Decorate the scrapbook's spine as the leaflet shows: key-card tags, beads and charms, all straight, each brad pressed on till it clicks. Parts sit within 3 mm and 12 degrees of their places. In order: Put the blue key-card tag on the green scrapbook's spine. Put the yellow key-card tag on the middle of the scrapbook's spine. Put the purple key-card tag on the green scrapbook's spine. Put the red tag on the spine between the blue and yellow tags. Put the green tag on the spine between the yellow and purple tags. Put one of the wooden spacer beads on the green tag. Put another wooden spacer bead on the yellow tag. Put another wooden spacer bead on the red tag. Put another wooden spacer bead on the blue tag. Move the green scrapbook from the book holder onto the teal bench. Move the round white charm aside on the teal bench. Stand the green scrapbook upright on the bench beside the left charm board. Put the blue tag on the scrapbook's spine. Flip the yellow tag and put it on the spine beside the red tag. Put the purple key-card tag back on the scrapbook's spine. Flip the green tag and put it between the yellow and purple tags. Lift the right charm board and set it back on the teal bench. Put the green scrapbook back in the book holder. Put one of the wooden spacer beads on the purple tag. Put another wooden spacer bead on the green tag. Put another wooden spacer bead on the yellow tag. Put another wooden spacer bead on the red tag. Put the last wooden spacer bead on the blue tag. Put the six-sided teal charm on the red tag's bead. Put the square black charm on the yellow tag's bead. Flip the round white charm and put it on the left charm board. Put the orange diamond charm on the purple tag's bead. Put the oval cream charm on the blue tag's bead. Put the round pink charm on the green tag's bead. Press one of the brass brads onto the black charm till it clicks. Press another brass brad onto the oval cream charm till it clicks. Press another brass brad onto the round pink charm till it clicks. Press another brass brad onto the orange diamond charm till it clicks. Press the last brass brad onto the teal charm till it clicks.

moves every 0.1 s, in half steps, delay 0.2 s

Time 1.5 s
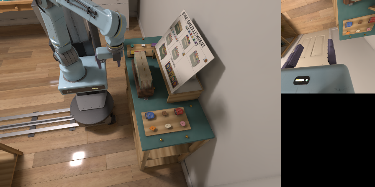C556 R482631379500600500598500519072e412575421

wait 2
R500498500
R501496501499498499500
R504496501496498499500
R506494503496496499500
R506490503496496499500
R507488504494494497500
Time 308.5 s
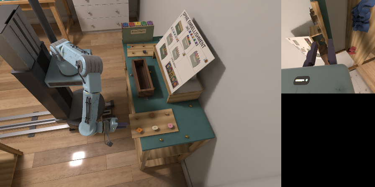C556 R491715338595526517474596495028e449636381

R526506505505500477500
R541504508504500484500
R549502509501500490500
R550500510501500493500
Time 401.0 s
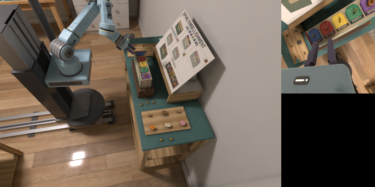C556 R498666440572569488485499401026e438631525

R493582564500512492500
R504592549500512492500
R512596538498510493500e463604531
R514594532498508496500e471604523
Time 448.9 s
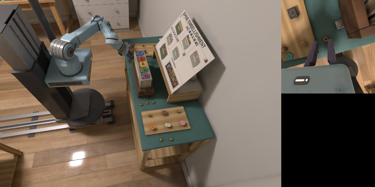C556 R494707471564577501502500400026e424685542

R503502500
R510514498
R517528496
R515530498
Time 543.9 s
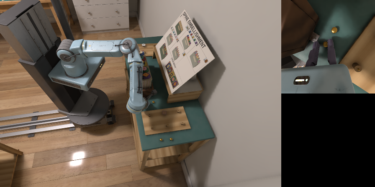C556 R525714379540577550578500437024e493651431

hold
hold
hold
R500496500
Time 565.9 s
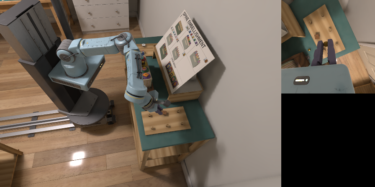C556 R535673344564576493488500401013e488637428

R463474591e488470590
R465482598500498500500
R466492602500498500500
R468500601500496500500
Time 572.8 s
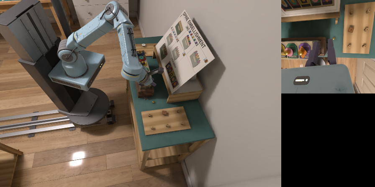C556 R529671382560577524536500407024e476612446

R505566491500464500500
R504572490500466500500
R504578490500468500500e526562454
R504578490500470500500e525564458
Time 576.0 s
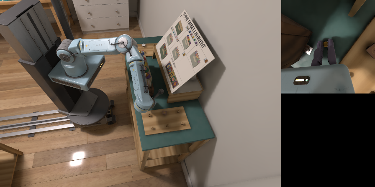C556 R534714381540577550578500437013e489641425

R484448499500504500500
R475430501500508500500
R465414500500512500500e476436524
R460410499500514500500
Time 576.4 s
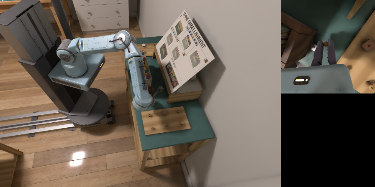C556 R532705381542577549577500436013e488636426

R459410500500514500500
R456406503500516500500
R458410516501518501500
R459414530501520501500e459434557
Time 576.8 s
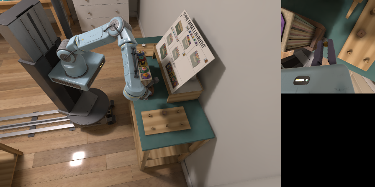C556 R523686381547577544569499428013e481621432

R461426551500520500500
R468442571500520500500
R474462585500520500500
R480478593500518500500
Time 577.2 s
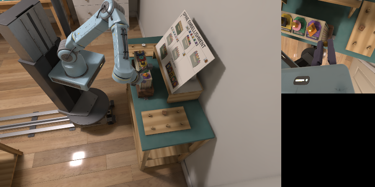C556 R514668390553576537557500418013e472606444

R486490598500518500500e457484610
R490496600500518500500e458496611
R492500598500514500500e455500605
R491502592500512500500
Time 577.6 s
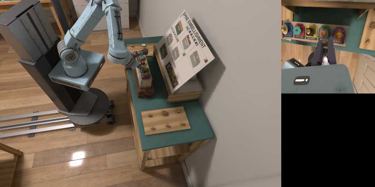C556 R510664410558576529545500411013e461599467

R492504580500510500500
R494506565500506500500
R496510543
R498512528
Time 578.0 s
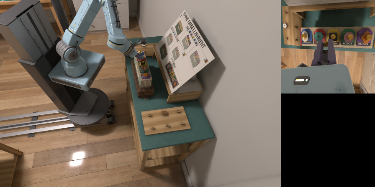C556 R509665429560576524537500407013e451599488

R499508513
hold
R500500500
hold
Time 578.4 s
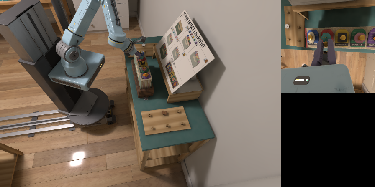C556 R508666434560576523537500407013e448601493

R501500501500502500500
R512500505
R520502510
R519506509e510514507
R512510505
R506512503
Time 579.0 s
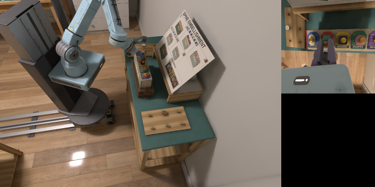C556 R510667435560576523536500407013e448601494

R503512500
R500512500
R500512500
R500512500
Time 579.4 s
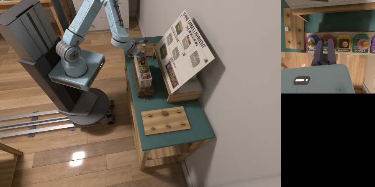C556 R512669436560576523536500407013e450604495

R500512500
R500514500
R500516500
hold
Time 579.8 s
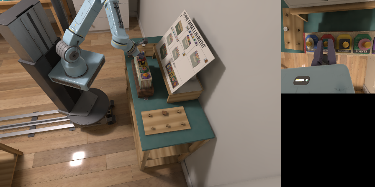C556 R512671436561576523536500407013e451604495

hold
R500510500
R500504500
R500502500
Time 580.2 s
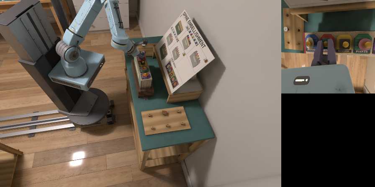C556 R512671436561576523536500407013e451604494

hold
hold
R500502500499500501510
R500502500499500501507
hold
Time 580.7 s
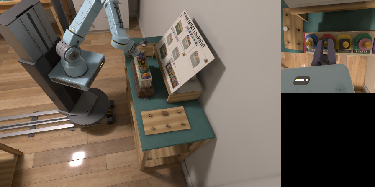C556 R512671436561576523536500407013e451604495

hold
R500494500
R501480499
R496464496
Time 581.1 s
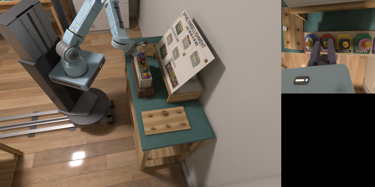C556 R512671436560577523536500407020e451604495

R483450492e474476495
R464442489500500500540e464472497
R443442486500500500540e453466495
R430452485500500500540e449468497
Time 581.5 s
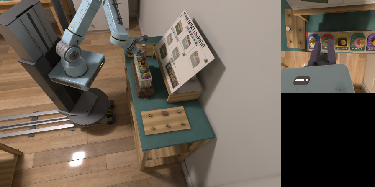C556 R511664435560577523536500407020e447601494

R427458485500500500540e453472498
R433464487e459478500
R443472488e467484500
R459480492e476490500
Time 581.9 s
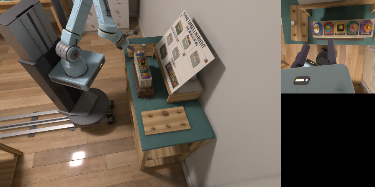C556 R496653432560577523536499407060e437594494

R470486494e484494499
R483492498
R493498499
hold
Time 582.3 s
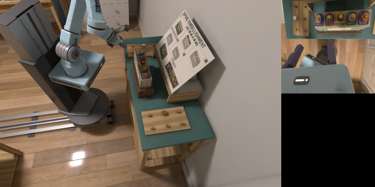C556 R486648430560576523536500407072e431591494

hold
hold
hold
hold
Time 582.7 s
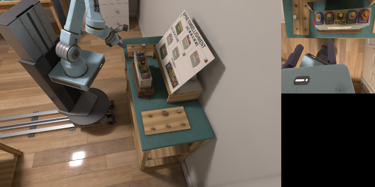C556 R486647430560577523536500407072e430591494

hold
hold
hold
hold
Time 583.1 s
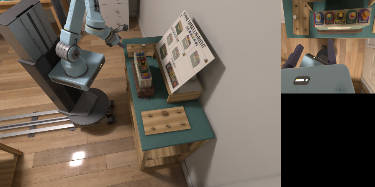C556 R486647430560577523536500407072e430591494

hold
hold
hold
hold
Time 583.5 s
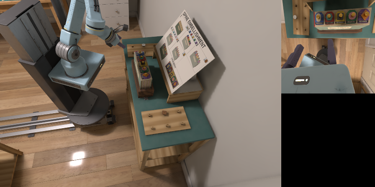C556 R486647430560577523536500407072e430591494

done
